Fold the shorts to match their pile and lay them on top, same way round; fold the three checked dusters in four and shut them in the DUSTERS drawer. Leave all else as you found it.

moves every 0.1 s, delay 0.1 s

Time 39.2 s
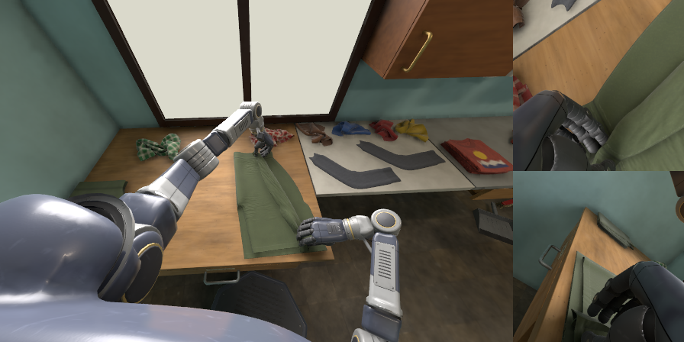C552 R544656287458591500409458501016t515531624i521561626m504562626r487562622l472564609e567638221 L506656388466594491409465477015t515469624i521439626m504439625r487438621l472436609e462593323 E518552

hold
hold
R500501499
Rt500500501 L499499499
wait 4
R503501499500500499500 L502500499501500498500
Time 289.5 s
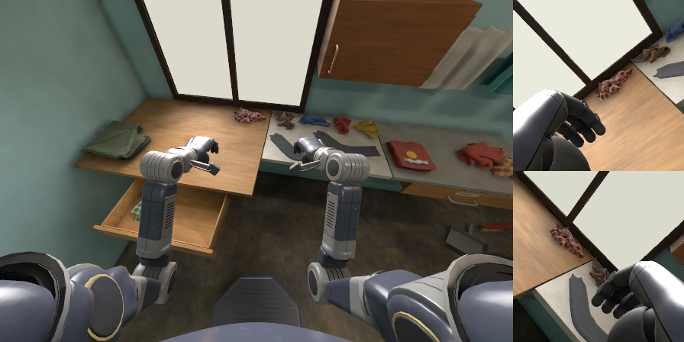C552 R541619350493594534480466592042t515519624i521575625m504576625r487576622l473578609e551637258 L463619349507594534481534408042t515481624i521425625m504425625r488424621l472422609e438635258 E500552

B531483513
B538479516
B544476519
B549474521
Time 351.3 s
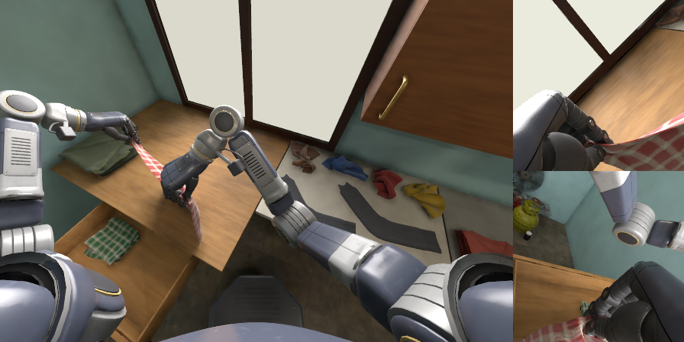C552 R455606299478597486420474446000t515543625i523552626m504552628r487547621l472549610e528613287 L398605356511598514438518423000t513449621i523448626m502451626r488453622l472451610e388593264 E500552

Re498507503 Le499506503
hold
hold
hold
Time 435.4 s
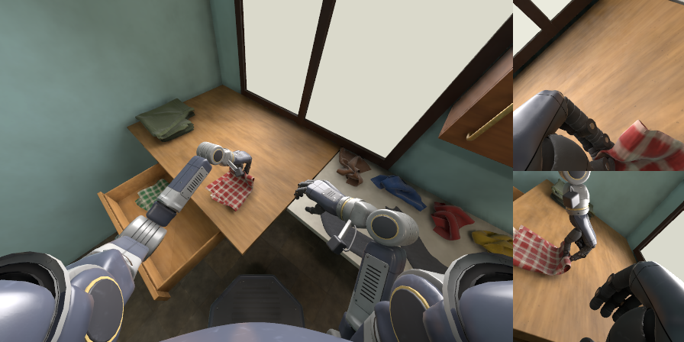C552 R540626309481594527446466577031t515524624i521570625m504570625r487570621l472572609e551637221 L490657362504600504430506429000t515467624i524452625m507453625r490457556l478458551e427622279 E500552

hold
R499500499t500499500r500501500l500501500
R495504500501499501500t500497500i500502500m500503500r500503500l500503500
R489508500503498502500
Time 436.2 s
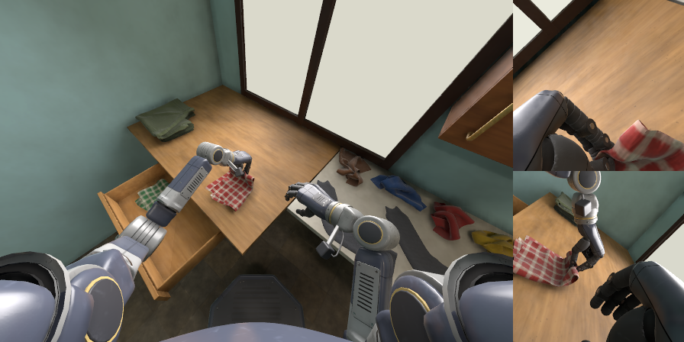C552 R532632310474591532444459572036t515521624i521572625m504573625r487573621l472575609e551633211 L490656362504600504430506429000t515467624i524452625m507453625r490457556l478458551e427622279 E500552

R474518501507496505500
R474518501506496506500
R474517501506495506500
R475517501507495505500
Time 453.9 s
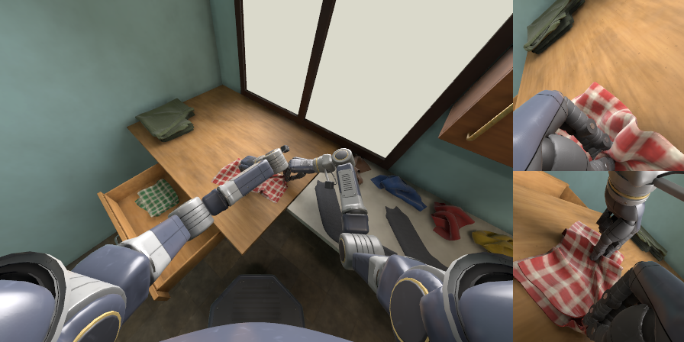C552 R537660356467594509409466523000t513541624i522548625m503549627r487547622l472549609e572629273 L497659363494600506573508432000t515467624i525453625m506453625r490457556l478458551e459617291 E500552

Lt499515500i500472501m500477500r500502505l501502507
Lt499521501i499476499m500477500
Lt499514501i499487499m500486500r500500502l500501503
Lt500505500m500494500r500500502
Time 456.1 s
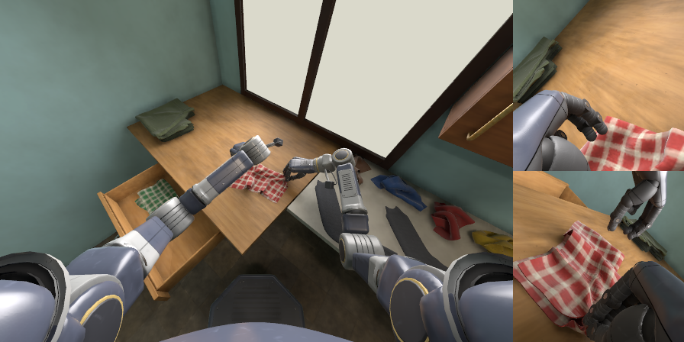C552 R537660356467594509409466523000t513541624i522548625m503549627r487547622l472549609e572629273 L489643366496600509543509410041t515481624i524425625m506424625r490460566l478461560e443618290 E500552

L481497509501517499500
L482497509501518499500
L482497509501518500500
L481497509501517500500
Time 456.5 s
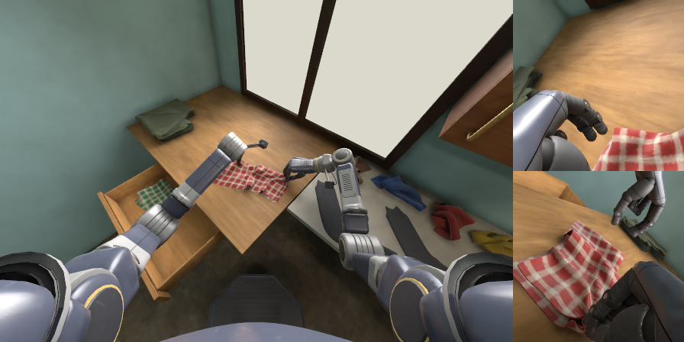C552 R537659356467594509409466523000t513541624i522548625m503549627r487547622l472549609e572629273 L481642371499600510517510402041t515481624i524425625m506424625r490460566l478461560e434620286 E500552

L482497508501517500500e480497495
L482497509501517500500e481495496
L481497509501517500500e483494497
L481497509501517499500
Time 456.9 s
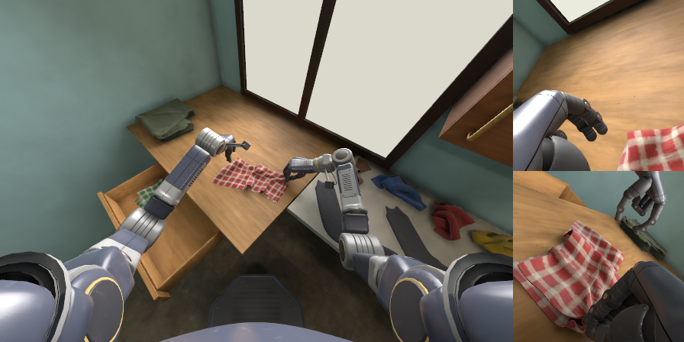C552 R537659356467594509409466523000t513541624i522548625m503549627r487547622l472549609e572629273 L473641375501599511490511401041t515481624i524425625m506424625r490460566l478461560e426619283 E500552

L482497508501517500500
L482497509501517500500
L482497509501518500500
L481496509501518500500
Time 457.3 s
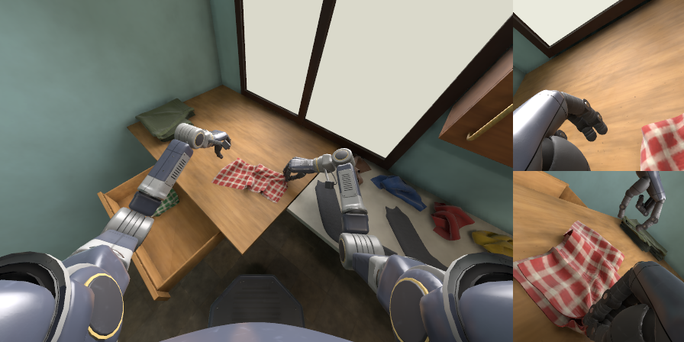C552 R537660356467594509409466523000t513541624i522548625m503549627r487547622l472549609e572629273 L465640379505599511465512407041t515481624i524425625m506424625r490460566l478461560e419615283 E500552

L482496508501517500500
L486497506501513500500
L491498504501509500500
L496499502501505500500
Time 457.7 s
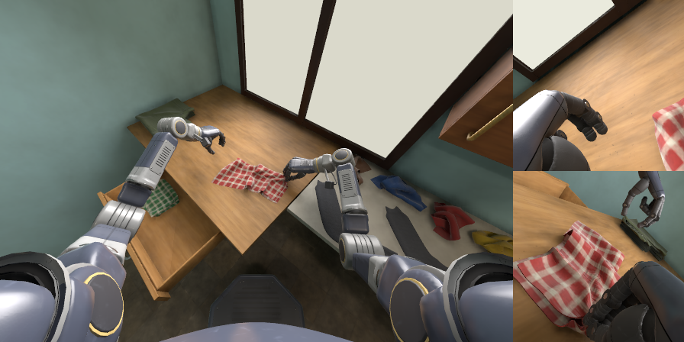C552 R537660356467594509409466523000t513541624i522548625m503549627r487547622l472549609e572629273 L458639383508599511443513419041t515481624i524425625m506424625r490460566l478461560e416610286 E500552

L499499500500502500500
hold
hold
hold
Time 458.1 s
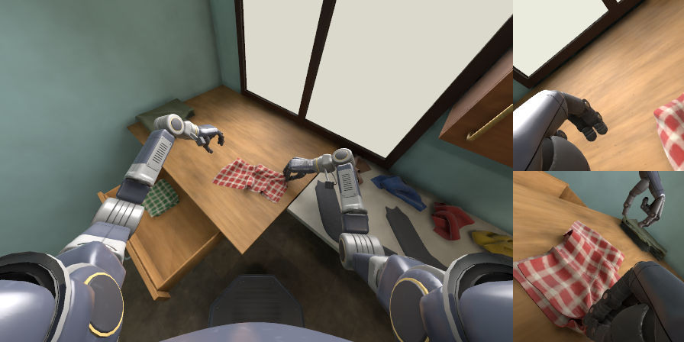C552 R537660356467594509409466523000t513541624i522548625m503549627r487547622l472549609e572629273 L457639384508599511439514422041t515481624i524425625m506424625r490460566l478461560e416609287 E500552

hold
hold
L501499499
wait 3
Rt506531484i497483492m502491494r500503500l499502501
Rt504510495i499501499m501505498r499511501l497511502
Rt502485500i500519501m500522499r499521501l498522501
Rt502475501i500527501m500522500r500523500l500524500
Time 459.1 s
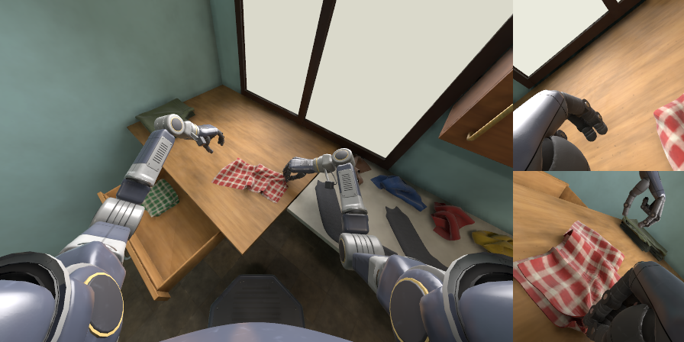C552 R537660356467594509409466523000t513541624i522549625m504551626r487550622l471552610e572629273 L457639384508599511440514422041t515481624i524425625m506424625r490460566l478461560e416609287 E500552

Rt503472501i499527498m500517499
Rt501484501i499516499m500511500r501510499l501509499
Rt500495500i499505499r501506500l502505499
Rt500501500m500504500
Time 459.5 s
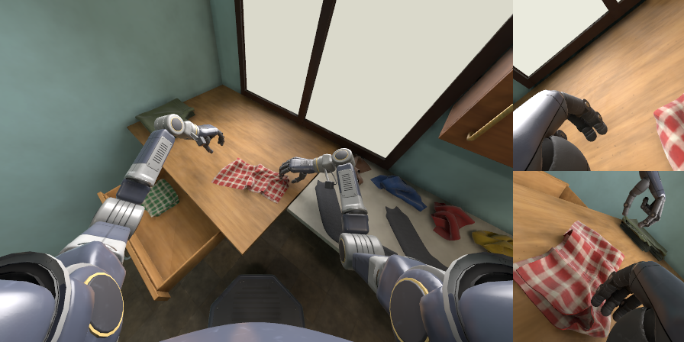C552 R537660356467594509409466523044t515516624i521577625m504573625r487573622l471576610e572629273 L457639384508599511440514422041t515481624i524425625m506424625r490460566l478461560e416609287 E500552

Ri500499500r500502500
Rl500501500
hold
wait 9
R499494499499502499500
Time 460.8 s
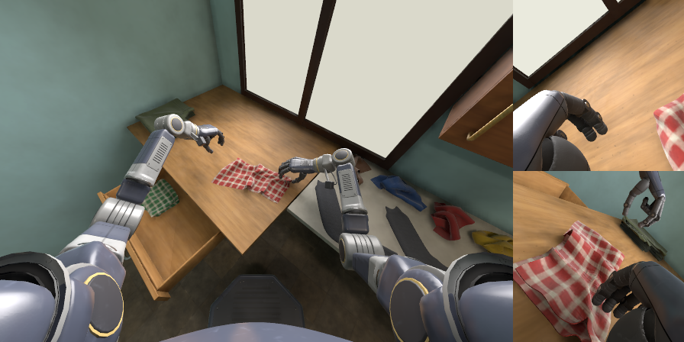C552 R537660356467594509409466523045t515517624i521577625m504577625r487577622l473579609e572629273 L457639384508599511440514422041t515481624i524425625m506424625r490460566l478461560e416609287 E500552

R499488499499504498500
R499482498499505496500
R499478498498506495500
R499476498498507495500
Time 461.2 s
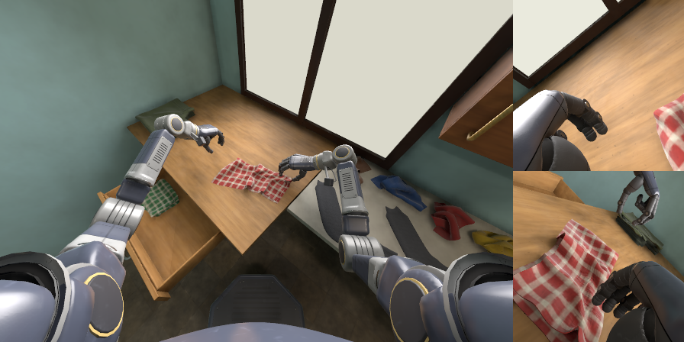C552 R537654355472596509409471530045t515517624i521577625m504577625r487577622l473579609e572629272 L457639384508599511440514422041t515481624i524425625m506424625r490460566l478461560e416609287 E500552

R499476498498507495500e504499501
R499477498498507495500e504498503
R499477498498507495500e502497504
R499481498498506496500
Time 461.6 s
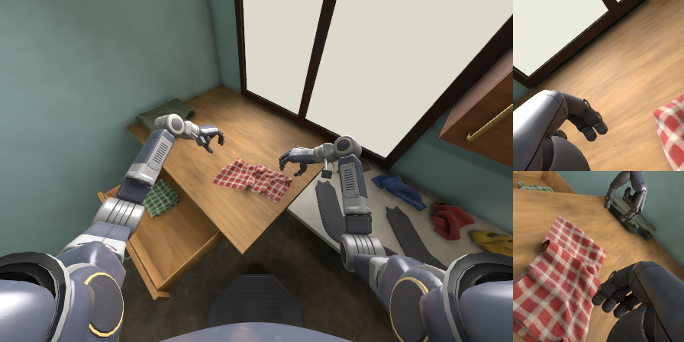C552 R536643355481598509411479541045t515517624i521577625m504577625r487577622l473579609e573629273 L457639384508599511440514422041t515481624i524425625m506424625r490460566l478461560e416609287 E500552

R499487498499504497500
R500493498
hold
hold
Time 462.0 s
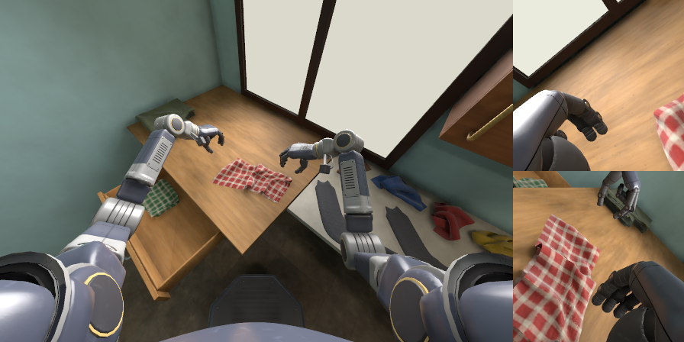C552 R536639355485599508413483545045t515517624i521577625m504577625r487577622l473579609e573628274 L457639384508599511440514422041t515481624i524425625m506424625r490460566l478461560e416609287 E500552

hold
B500500504
B501501517
B502501535
B503501550
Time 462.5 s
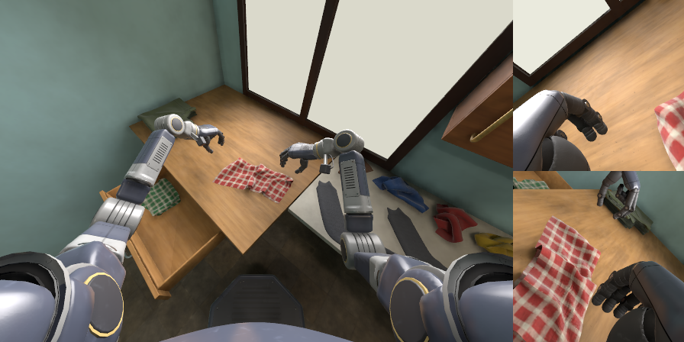C552 R536639355484598508413482545045t515517624i521577625m504577625r487577622l473579609e573628274 L457639384508599511439513422041t515481624i524425625m506424625r490460566l478461560e415609287 E500552

B503502559
B503503561
B502502557
R500499499 B502501547
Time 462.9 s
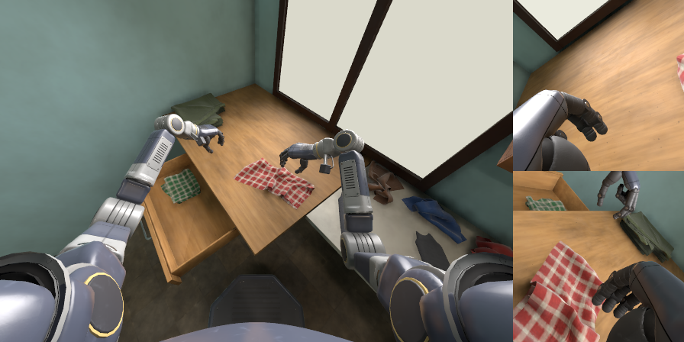C552 R536639354485598508413483545045t515517624i521577625m504577625r487577622l473579609e573628274 L457639384508599511440513421041t515481624i524425625m506424625r490460566l478461560e416609286 E500552

B501501531
B501501513
hold
hold
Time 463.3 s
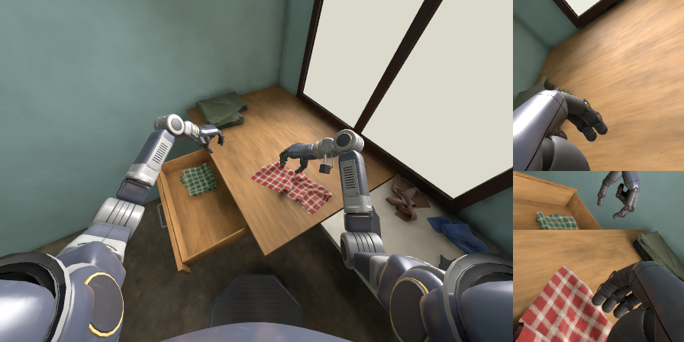C552 R537639355485599508412483545045t515517624i521577625m504577625r487577622l473579609e574628274 L457639384508599511440514422041t515481624i524425625m506424625r490460566l478461560e416609287 E500552

hold
hold
hold
R493502500500501499500
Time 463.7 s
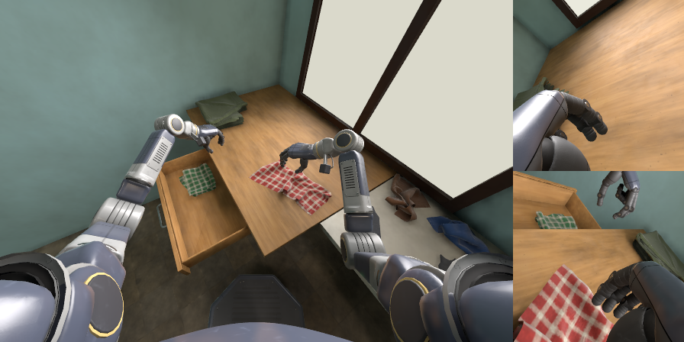C552 R536639355485598508413483545045t515517624i521577625m504577625r487577622l473579609e573628274 L457639384508599511440514422041t515481624i524425625m506424625r490460566l478461560e416609287 E500552

R485505502499503498500
R476507503498505497500
R470509504497507496500
R467510504497507496500
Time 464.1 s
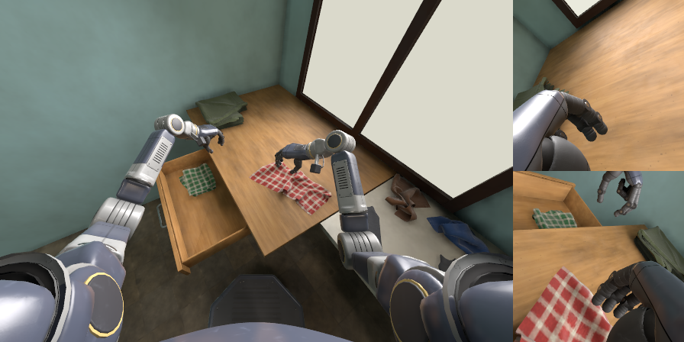C552 R530641356488599507414486549045t515517624i521577625m504577625r487577622l473579609e571628275 L457639384508599511440514422041t515481624i524425625m506424625r490460566l478461560e416609287 E500552

R467511504498507496500
R467511504498507496500
R469509505498506496500
R475507504498505497500
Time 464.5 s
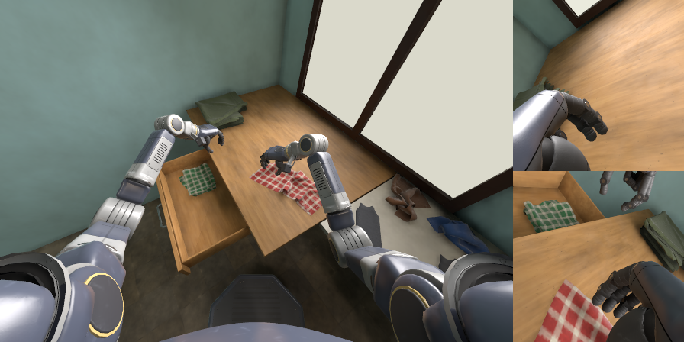C552 R516646358495600503419494559045t515517624i521577625m504577625r487577622l473579609e566628277 L457639384508599511440514422041t515481624i524425625m506424625r490460566l478461560e416609287 E500552

R482506502499504498500
R491502500
hold
R501499499
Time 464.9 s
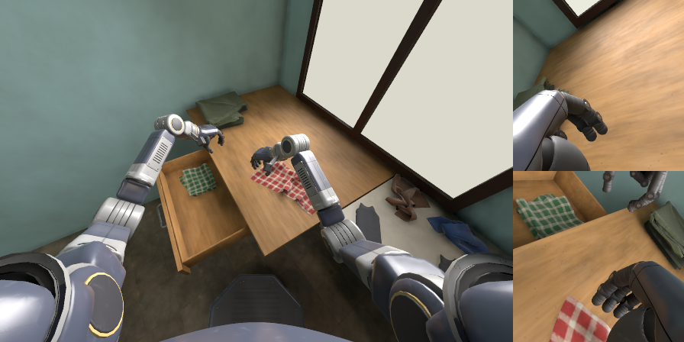C552 R508649359499600501423498563045t515517624i521577625m504577625r487577622l473579609e563626280 L457639384508599511440514422041t515481624i524425625m506424625r490460566l478461560e416609287 E500552

hold
hold
hold
R500503499
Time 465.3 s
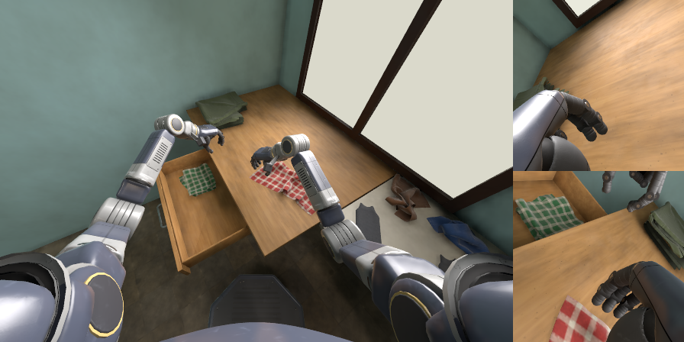C552 R508649359499600501423498563045t515517624i521577625m504577625r487577622l473579609e563626280 L457639384508599511440514422041t515481624i524425625m506424625r490460566l478461560e416609287 E500552

R500506499
R499510500500499500500
R499513500500498500500
R499515500500498500500
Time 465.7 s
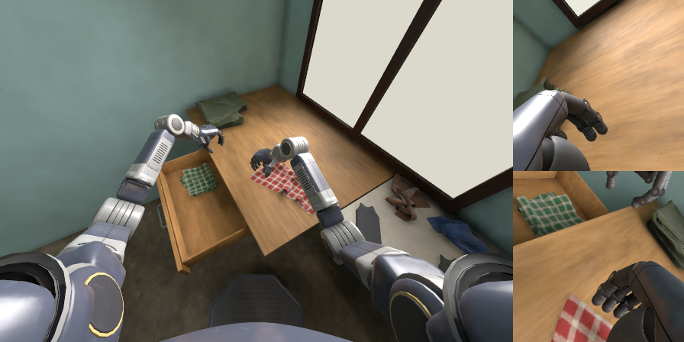C552 R507653359499600501422498563045t515517624i521577625m504577625r487577622l473579609e562627279 L457639384508599511440514422041t515481624i524425625m506424625r490460566l478461560e416609287 E500552

R499514500500498500500
R499514500500498500500
R499514500501498500500
R500511500
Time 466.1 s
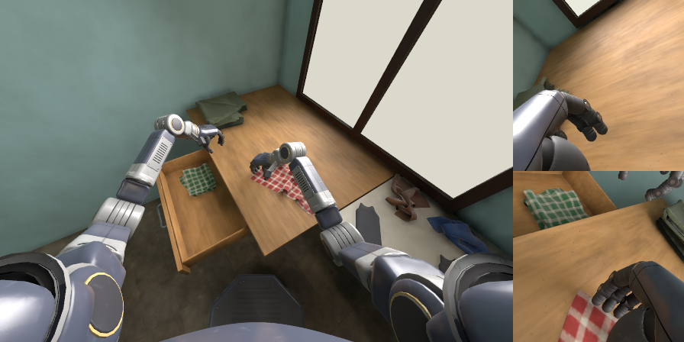C552 R507659360499600501420498560045t515517624i521577625m504577625r487577622l473579609e562627279 L457639384508599511440514422041t515481624i524425625m506424625r490460566l478461560e416609287 E500552

R500507500
R500505499
R500505499
R501504499
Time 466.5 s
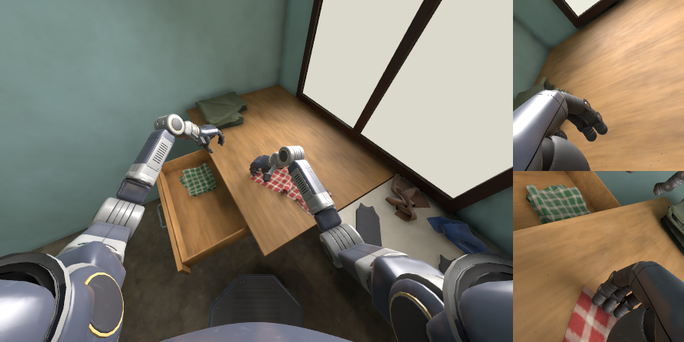C552 R506663360499600502420498560045t515517624i521577625m504577625r487577622l473579609e562628278 L457639384508599511440514422041t515481624i524425625m506424625r490460566l478461560e416609287 E500552

R501503499
hold
hold
Rt500505500i500495500m500495500r500495500l500496500
hold
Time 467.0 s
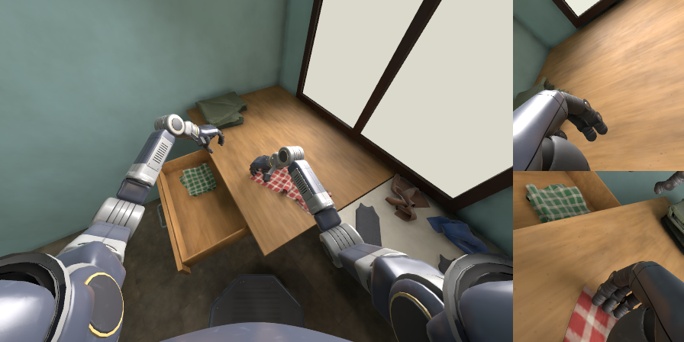C552 R506663361499600502420498560045t516516624i521577625m504577625r487577622l473579609e562628278 L457639384508599511440514422041t515481624i524425625m506424625r490460566l478461560e416609287 E500552

R501503498500500501500r500495500l500496500
Ri500495500m500495500r500495500l500496500
Rt500504500r500495500l500496500
Ri500496500m500495500r500495500l500496500
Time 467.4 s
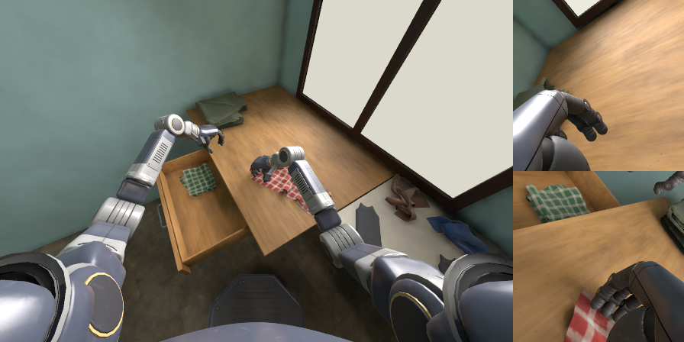C552 R506663360498600502420498560036t515519624i521570625m504570625r487570622l473574609e562628278 L457639384508599511440514422041t515481624i524425625m506424625r490460566l478461560e416609287 E500552

Rt500505500i500495500m500495500r500495500l500496500
R501504499m500495500r500495500l500495500
Rt500505500i500495500m500495500r500495500l500495500
Rt500506500i500495500m500495500r500494500l500495500
